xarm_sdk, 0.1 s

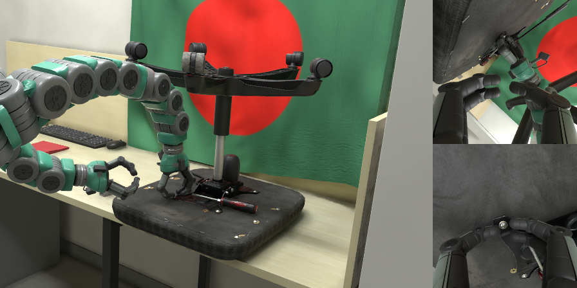R 811 -329 71, 12 -7 -99, 88 -45 13, 14, tips 0 -16 130, 12 15 130, -12 15 131. L 682 -267 157, 75 -65 -13, 57 53 63, 12, tips 0 15 129, 12 -14 130, -12 -14 130. Camera -406 -931 591, 90 36 -25, 39 -92 7
right.set_servo_cartesian([811.5, -328.9, 71.4, 172.2, 0.4, 63.0])
right.set_gripper_position(92)
right.move_thumb(0.0, -15.8, 129.7)
right.move_index(11.5, 14.8, 130.4)
right.move_middle(-11.5, 15.1, 130.5)
left.set_servo_cartesian([682.2, -266.9, 156.9, 101.4, 50.3, 57.9])
left.set_gripper_position(83)
left.move_thumb(0.0, 15.3, 129.2)
left.move_index(11.5, -14.3, 130.2)
left.move_middle(-11.5, -13.9, 130.3)

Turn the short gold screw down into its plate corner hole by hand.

right.set_servo_cartesian([814.3, -328.8, 72.6, 173.7, 4.6, 94.4])
right.set_gripper_position(93)
right.move_thumb(0.0, -15.7, 129.7)
right.move_index(11.5, 14.9, 131.1)
right.move_middle(-11.5, 15.2, 130.4)
left.set_servo_cartesian([682.2, -266.8, 156.9, 101.3, 50.4, 57.8])
left.set_gripper_position(84)
left.move_thumb(0.0, 15.4, 129.2)
left.move_index(11.5, -14.4, 130.2)
left.move_middle(-11.5, -13.9, 130.2)
